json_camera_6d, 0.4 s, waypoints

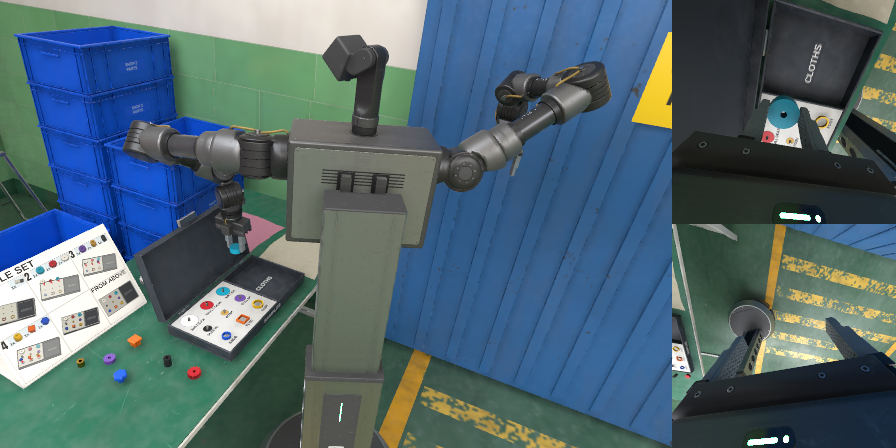R 533 -179 1498, -9 87 49, 100 6 6, 110. L -342 75 1530, -3 80 60, 90 28 -33, 40. Base. Camera 1845, 8 -86 -50
{"right": {"position": [0.533, -0.179, 1.498], "rotation": [-0.019, -0.496, 0.868, 0.996, 0.064, 0.059], "gripper": 0.110}, "left": {"position": [-0.342, 0.075, 1.530], "rotation": [0.428, -0.530, 0.732, 0.903, 0.276, -0.328], "gripper": 0.040}, "base": [0.000, 0.000, 0.000]}

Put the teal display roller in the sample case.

{"right": {"position": [0.532, -0.179, 1.497], "rotation": [-0.019, -0.497, 0.868, 0.996, 0.063, 0.058], "gripper": 0.110}, "left": {"position": [-0.379, 0.156, 1.524], "rotation": [0.428, -0.534, 0.729, 0.903, 0.275, -0.329], "gripper": 0.030}, "base": [0.000, 0.000, 0.000]}
